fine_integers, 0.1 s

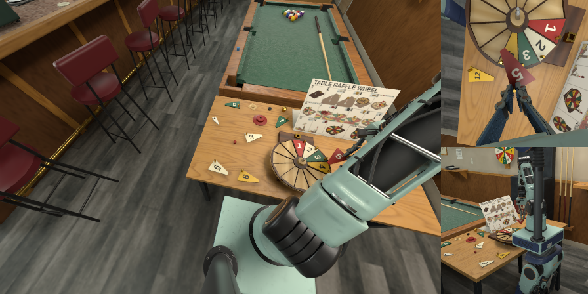R 432 -351 156, 0 -1 -100, 88 48 -1, 9. Base. Camera -14 151 750, 50 12 -86, 24 -97 0
43243,-35057,15579,15990,26987,-183,857,0,0,0

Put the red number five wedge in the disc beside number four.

39453,-32640,17279,20523,23912,-195,0,7,-2,0
